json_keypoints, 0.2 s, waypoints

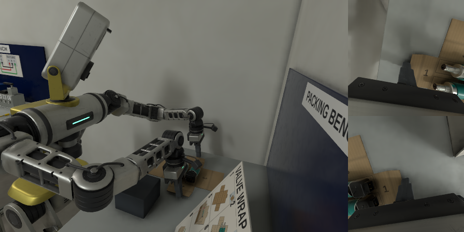R 460 77 880, 18 0 -98, 2 -100 1, 0. L 451 378 880, 17 1 -99, 3 -100 -1, 0. Base. Camera 637 -495 1382, -33 88 -33, 93 37 5
{"right": {"points": [438.6, 77.5, 997.9, 459.5, 87.3, 879.7, 459.9, 67.3, 879.8]}, "left": {"points": [430.7, 376.8, 998.0, 451.5, 368.3, 879.7, 451.0, 388.3, 879.9]}, "base": [0.0, 0.0, 0.000]}

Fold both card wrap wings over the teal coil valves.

{"right": {"points": [437.6, 81.6, 1013.0, 458.6, 91.9, 894.9, 459.1, 72.0, 894.9]}, "left": {"points": [430.7, 372.9, 1013.4, 451.7, 363.8, 895.1, 451.2, 383.8, 895.2]}, "base": [0.1, -0.1, 0.000]}
